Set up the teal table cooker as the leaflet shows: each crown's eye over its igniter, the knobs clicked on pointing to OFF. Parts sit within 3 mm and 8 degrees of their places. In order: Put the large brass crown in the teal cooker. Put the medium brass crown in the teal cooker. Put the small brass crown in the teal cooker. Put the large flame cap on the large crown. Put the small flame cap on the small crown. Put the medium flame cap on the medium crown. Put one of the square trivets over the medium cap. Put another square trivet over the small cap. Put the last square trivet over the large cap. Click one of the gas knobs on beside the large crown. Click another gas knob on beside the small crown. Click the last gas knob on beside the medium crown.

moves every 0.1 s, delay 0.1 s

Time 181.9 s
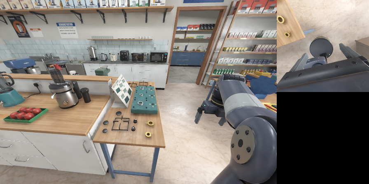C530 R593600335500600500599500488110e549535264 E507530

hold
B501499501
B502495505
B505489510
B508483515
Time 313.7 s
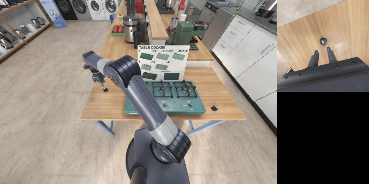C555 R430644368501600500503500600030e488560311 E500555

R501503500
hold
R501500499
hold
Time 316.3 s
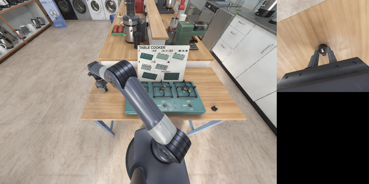C555 R429661368500600500504500600030e484566314 E500555

R501499499
hold
hold
hold
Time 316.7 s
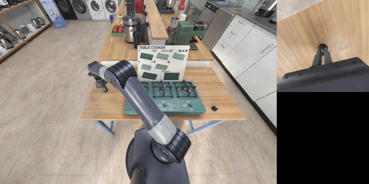C555 R429661368500600500504500600011e484566314 E500555

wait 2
R501490500
R501479499
R501466499500504500500
R501457499500508500500
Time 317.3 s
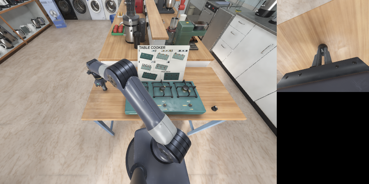C555 R430655368500600500505500600011e485564313 E500555

R506456498500509500500
R513461495499510500500
R524469491499511500500
R536475487500512500500
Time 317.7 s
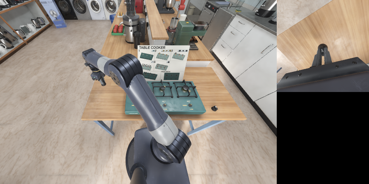C555 R433638367500600500520500598011e490557310 E500555

R545484483500514500500
R550490482500516500500
R552493481500517499500
R553494481500518499500
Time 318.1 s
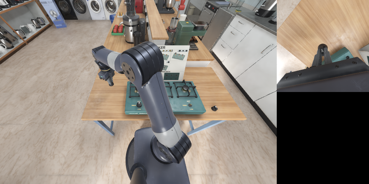C555 R453631360499600500541500591011e503543301 E500555

R553494481500519500500
R553495481499519500500
R551495482499518499500
R552495482500519499500
